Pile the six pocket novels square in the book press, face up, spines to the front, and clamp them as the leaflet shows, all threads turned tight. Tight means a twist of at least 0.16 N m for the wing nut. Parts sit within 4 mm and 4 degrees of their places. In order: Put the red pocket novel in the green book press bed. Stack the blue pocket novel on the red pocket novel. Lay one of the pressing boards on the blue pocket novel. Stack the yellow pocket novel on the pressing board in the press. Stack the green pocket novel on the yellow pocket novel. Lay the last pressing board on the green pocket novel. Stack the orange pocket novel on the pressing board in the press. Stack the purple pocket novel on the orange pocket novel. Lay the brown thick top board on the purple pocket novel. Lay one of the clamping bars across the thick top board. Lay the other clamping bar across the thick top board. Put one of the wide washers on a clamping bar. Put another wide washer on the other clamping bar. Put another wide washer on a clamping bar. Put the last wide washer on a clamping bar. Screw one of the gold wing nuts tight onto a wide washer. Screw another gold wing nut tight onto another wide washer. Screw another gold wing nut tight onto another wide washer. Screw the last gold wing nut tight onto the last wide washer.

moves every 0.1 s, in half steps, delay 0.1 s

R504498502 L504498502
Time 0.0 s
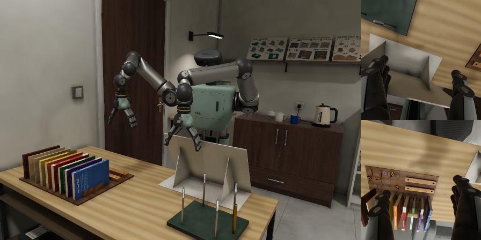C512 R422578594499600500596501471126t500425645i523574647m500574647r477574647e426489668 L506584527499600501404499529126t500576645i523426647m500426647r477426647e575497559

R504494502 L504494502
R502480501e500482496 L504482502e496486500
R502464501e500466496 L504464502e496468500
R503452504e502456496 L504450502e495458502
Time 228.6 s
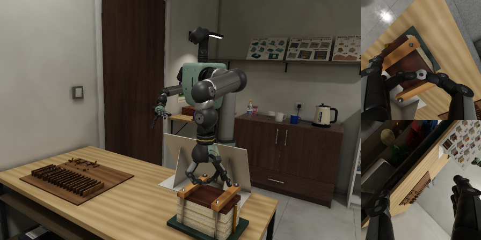C512 R462595691492556417551431448126t500424645i523574647m500574647r477574647e527538793 L527595450503600501405503470016t500518629i523418644m500485631r477418644e557510513

L547516467
L525514485498498499500
L508502497
hold
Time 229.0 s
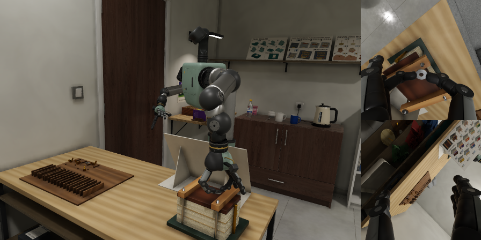C512 R462595690492556418551431448126t500424645i523574647m500574647r477574647e527538793 L535598444504600500406504467016t500518629i523418644m500485631r477418644e551511513

L501496503498500499500
hold
hold
hold
hold
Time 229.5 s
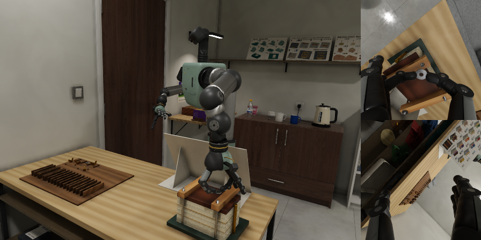C512 R462595690492556417551431448126t500424645i523574647m500574647r477574647e527538793 L535598444504600500406504466016t500518629i523418644m500485631r477418644e552510513

hold
L502498505
hold
hold
L501496503
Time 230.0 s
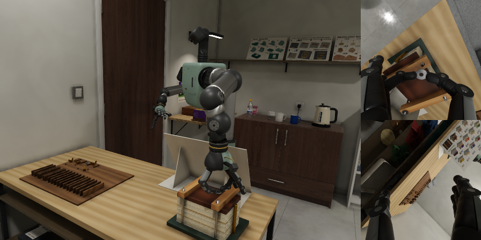C512 R462595691492556417551431448126t500424645i523574647m500574647r477574647e527538793 L535598444504600500406504466016t500518629i523418644m500485631r477418644e552510513

hold
L502504501
L503516495502500501500
L504524493
L502522496
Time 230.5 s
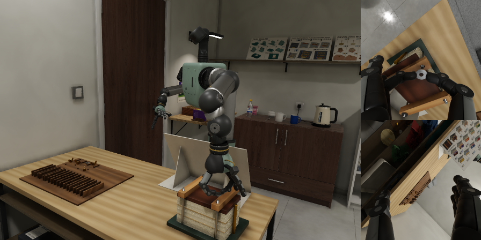C512 R462595691492556417551431448126t500424645i523574647m500574647r477574647e527538793 L536600443504600501406504467016t500518629i523418644m500485631r477418644e550512513

L502518501
L502512501
L504506502
hold
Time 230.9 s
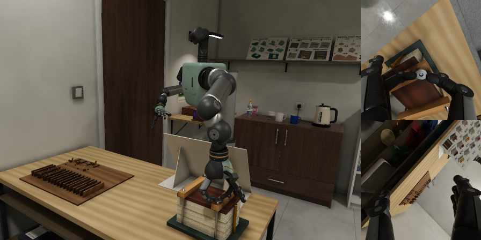C512 R462595691492556417551431448126t500424645i523574647m500574647r477574647e527538793 L536605442504600501406504467016t500518629i523418644m500485631r477418644e547514513

hold
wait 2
L501504503
L501508503t500497499m500505497
Lt500499500m500502499
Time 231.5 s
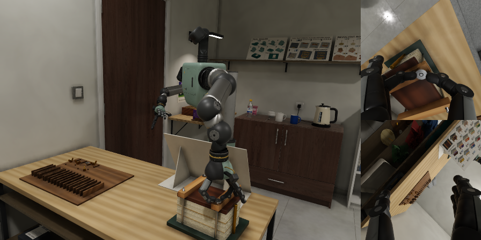C512 R462595691492556417551431448126t500424645i523574647m500574647r477574647e527538793 L536605442504600501406504466016t500518629i523418644m500485631r477418644e547515513

L501500503t500501500m500499500
hold
Lt500502500m500498500
L501496503t500503500i500493496m500496500r500493496
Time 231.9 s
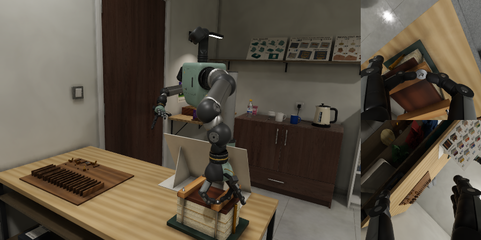C512 R462595690492556417551431448126t500424645i523574647m500574647r477574647e527538793 L536606442504600501406504467017t500519629i523418644m500484631r477418644e546515513

Li500488493m500496500r500488493
Li500485490r500488492
Li500487490r500490493
Li500490492r500492494
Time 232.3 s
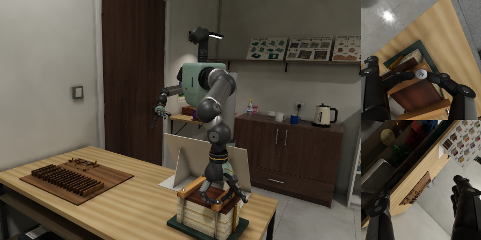C512 R462595691492556417551431448126t500424645i523574647m500574647r477574647e527538793 L536606442504600501406504467023t500521629i523408638m500481631r477409638e546515513

L501492503i500493494r500492493
L501468503r500494495
L501448503
L500460504i500499499r500496496
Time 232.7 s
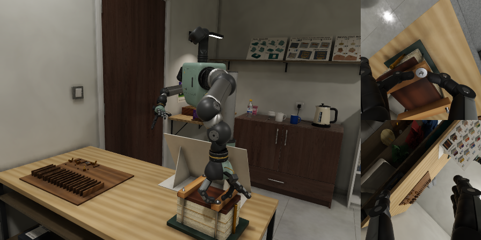C512 R462595690492556418551431448126t500424645i523574647m500574647r477574647e527538793 L536604442504600500406504467024t500522629i523399630m500480631r477401632e547514513

L502484505r500498498
hold
Lr500497497
B501499500
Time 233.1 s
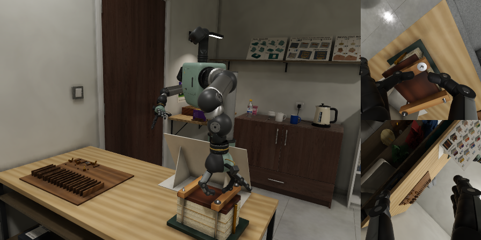C512 R462595691492556417551431448126t500424645i523574647m500574647r477574647e527538793 L536599442504600500406504466024t500522629i523398629m500480631r477400631e547512513

B506494500
B515483500
B525472501
B532463501
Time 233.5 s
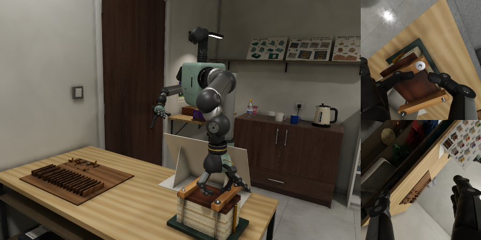C512 R459595692492556418551431448126t500424645i523574647m500574647r477574647e523538795 L533599444504600501406504467024t500522629i523398629m500480631r477400631e544512515

B536459500
B536459500
B532464500
B524473500
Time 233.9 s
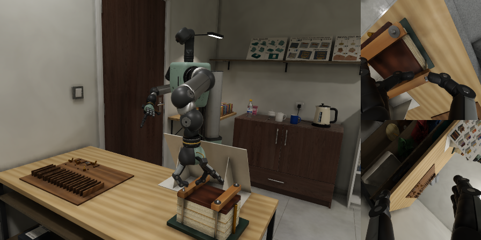C512 R437596704492556417550431449126t500424645i523574647m500574647r477574647e503538806 L512598456504600500406504466024t500522629i523398629m500480631r477400631e524512526

B514484500
hold
hold
hold
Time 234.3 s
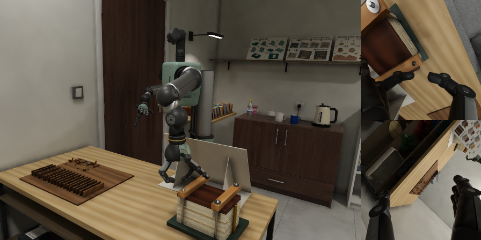C512 R428596709493556417550431449126t500424645i523574647m500574647r477574647e494538811 L503598461505600500406504466024t500522629i523398629m500480631r477400631e515512531

hold
hold
hold
hold
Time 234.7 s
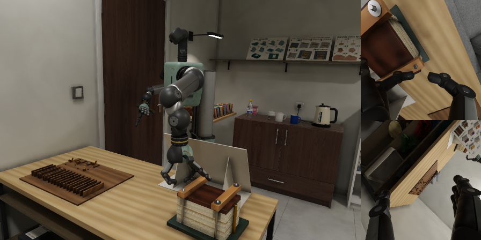C512 R429595708492556417551431448126t500424645i523574647m500574647r477574647e494538811 L504599460504600501406504466024t500522629i523398629m500480631r477400631e515512531

hold
hold
hold
L479502525500510500500
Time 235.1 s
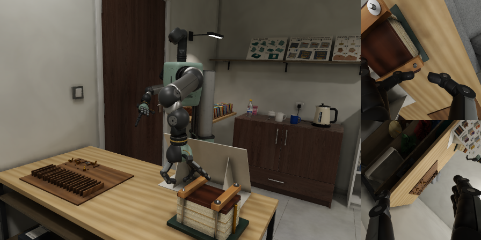C512 R429595709492556417551431448126t500424645i523574647m500574647r477574647e494538811 L504599461504600500406504466024t500522629i523398629m500480631r477400631e515512531

L456506550500520500500
L441504567501526503500
L431506578501532503500
L426508579501534503500
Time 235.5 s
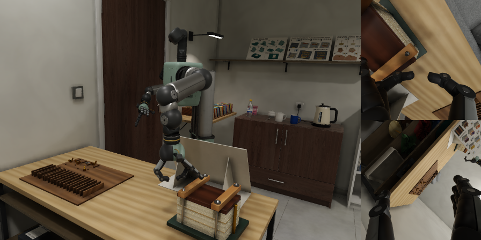C512 R429595708492556417551431448126t500424645i523574647m500574647r477574647e494538811 L495600469504600500402504478024t500522629i523398629m500480631r477400631e526511531

L423510580501534503500
L425510581503534504500
L425510581503534504500
L425510581501534503500
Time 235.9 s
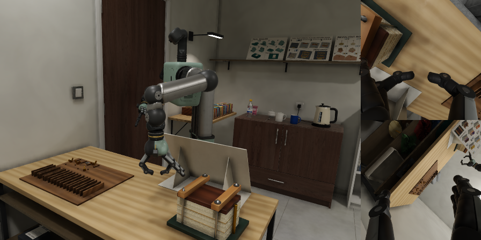C512 R429595709492556417551431448126t500424645i523574647m500574647r477574647e494538811 L479602486502600500400502504024t500522629i523398629m500480631r477400631e531512532

L427510580501534503500
L427512580503534504500e468488498
L426512579503534504500e454484498
L424510579501534503500
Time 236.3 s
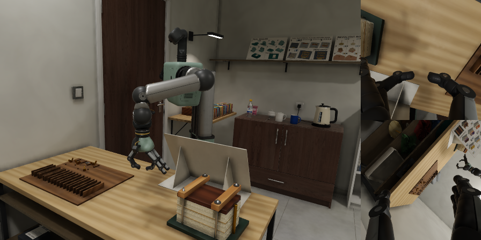C512 R429595709492556417551431448126t500424645i523574647m500574647r477574647e494538811 L463605504501600500404501530024t500522629i523398629m500480631r477400631e526511531

L426512579500534500500
L425512581502534501500
L426514579502534501500
L426514579501534503500
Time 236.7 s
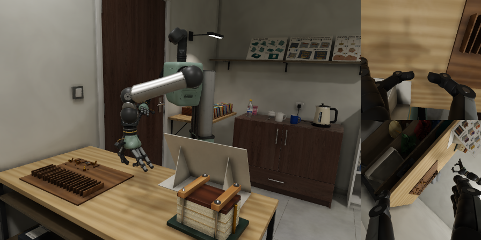C512 R429595709492556417551431448126t500424645i523574647m500574647r477574647e494538811 L446608522501600500415501553024t500522629i523398629m500480631r477400631e513508531

L427514578499532502500e421490512
L427512578500532500500
L426512579502534501500
L427514578502534501500
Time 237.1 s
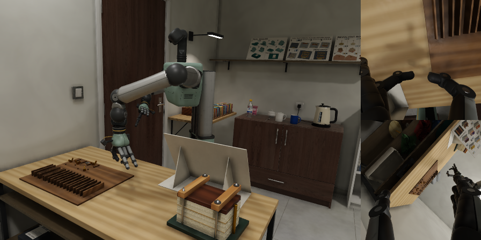C512 R429595709492556417551431448126t500424645i523574647m500574647r477574647e494538811 L430612539500600500431501573024t500522629i523398629m500480631r477400631e495506534

L427516578500534500500
L427514578499534502500
L426514579501534503500
L427516578500532500500
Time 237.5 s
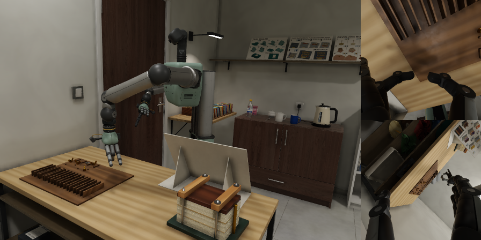C512 R429595709492556417551431448126t500424645i523574647m500574647r477574647e494538811 L414615556500600500452500588024t500522629i523398629m500480631r477400631e476508541

L427516578500532500500
L427516578500534500500
L427516576499534502500
L427518578501534503500e426510579
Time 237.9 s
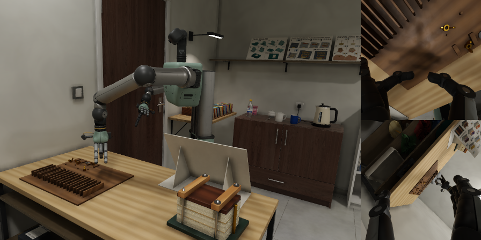C512 R429595709492556417551431448126t500424645i523574647m500574647r477574647e495538811 L397619574501600500476500597024t500522629i523398629m500480631r477400631e458510554

L427518578502534501500e427514587
L427518576500532500500
L427518576499532502500
L426518575499534502500
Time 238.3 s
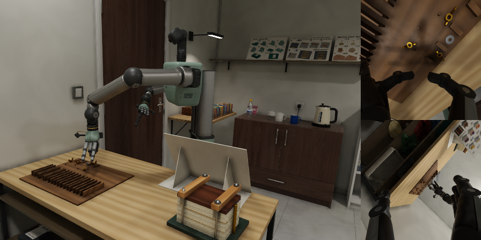C512 R429595709492556417551431449126t500424645i523574647m500574647r477574647e494537811 L381624591501600500501500600024t500522629i523398629m500480631r477400631e443514573

L432522571499532502500
L452534552501522503500
L475544528501512503500
L493532505
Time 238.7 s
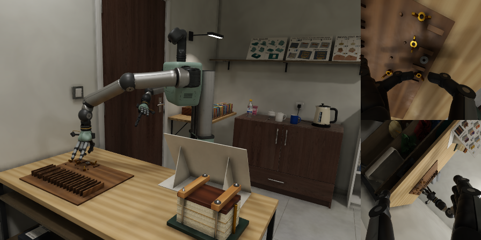C512 R429595709492556417551431449126t500424645i523574647m500574647r477574647e494538811 L367630607500600500523500597024t500522629i523398629m500480631r477400631e433522596

L501510498
hold
hold
hold
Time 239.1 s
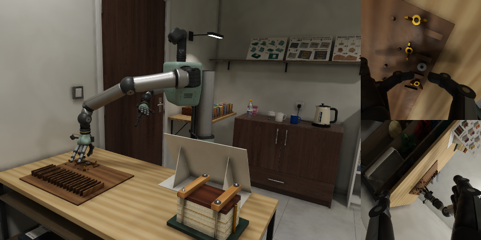C512 R429595709492556417551431449126t500424645i523574647m500574647r477574647e494538811 L366634607500600500525500597024t500522629i523398629m500480631r477400631e433526599

hold
L504500497
L505500494
hold
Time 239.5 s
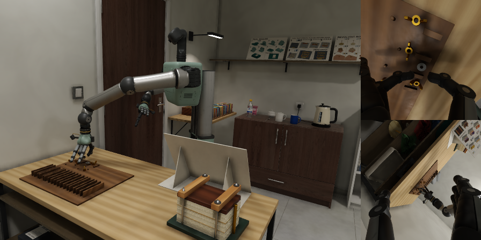C512 R429595709492556417551431449126t500424645i523574647m500574647r477574647e495538811 L366634608500600500525500597024t500522629i523398629m500480631r477400631e433526599

hold
hold
L504516502
L507532504498500499500
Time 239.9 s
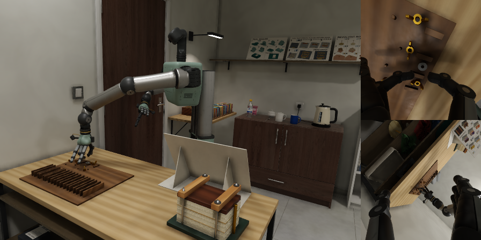C512 R429595709492556417551431449126t500424645i523574647m500574647r477574647e494538811 L366634607500600500525500597024t500522629i523398629m500480631r477400631e433526599

L506536505
L505530504
L504524500
L504516500
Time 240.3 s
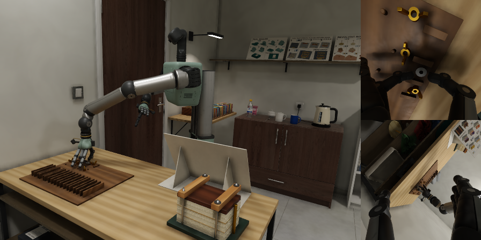C512 R429595709492556417551431449126t500424645i523574647m500574647r477574647e494538811 L366641608500600500525500597024t500522629i523398629m500480631r477400631e433532604

L503508499
hold
hold
Lt500500501
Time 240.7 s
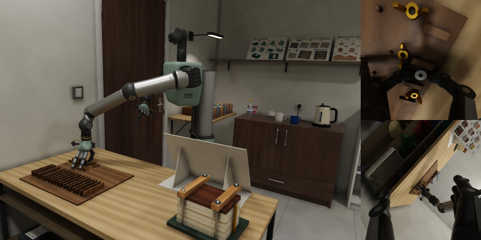C512 R429595709492556417551431449126t500424645i523574647m500574647r477574647e494538811 L367643608500600500525500597024t500522628i523398629m500480630r477400631e434534606

hold
hold
L505500498
Lt500499501m500501501r500498498
Lt500496501m500505501
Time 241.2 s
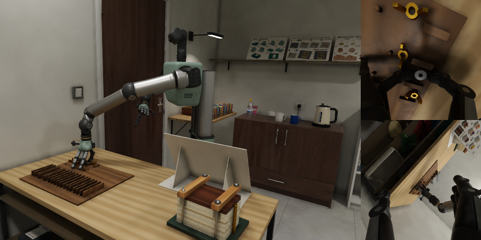C512 R429595709492556417551431449126t500424645i523574647m500574647r477574647e494538811 L367643608500600500525500597024t500522628i523398629m500480630r477400631e434534605

Lm500505500
Lt500496500m500505500r500497497
Lt500499500m500502500
Lt500500499i500501501m500503498r500497498
L505500498t500498498i500506505m500506497r500501500
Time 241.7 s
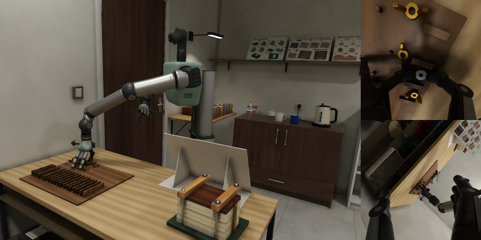C512 R429595709492556417551431449126t500424645i523574647m500574647r477574647e494538811 L367643608500600500525500597018t500519629i523398629m500483631r477401632e433534605

L505492498r500503502
L505480498i500506505r500506505
L504462500t500496499i500506505m500506498r500506505
L503448499i500506505m500506497r500506505
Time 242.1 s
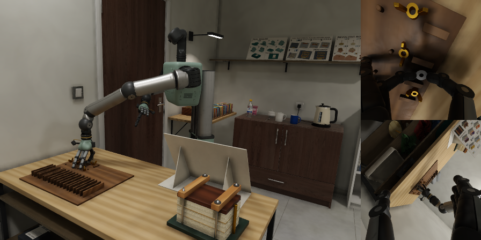C512 R429595709492556417551431449126t500424645i523574647m500574647r477574647e494538811 L367642608500600500525500597018t500520629i523403634m500484630r477403634e433532603

L505462498i500507505r500506505
hold
hold
Li500503502m500507497r500503502
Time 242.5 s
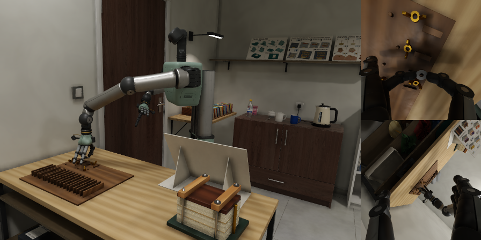C512 R429595709492556417551431449126t500424645i523574647m500574647r477574647e495538811 L367635608500600499525501597018t500519629i523410639m500484630r477409639e433526599

L506498496i500504502
L524490478500494500500
L544482455500484500500
L562474437502478501500t500495497i500504502
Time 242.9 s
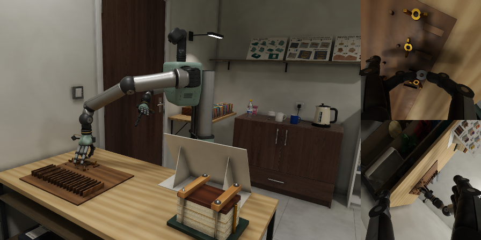C512 R429595709492556417551431449126t500424645i523574647m500574647r477574647e494538811 L369634606500600499523501597017t500520629i523415642m500485630r477412641e434524596

L575470428502474501500
L577466424502474501500i500504502
L579468425501474498500
L578468427501474498500i500503501m500506497
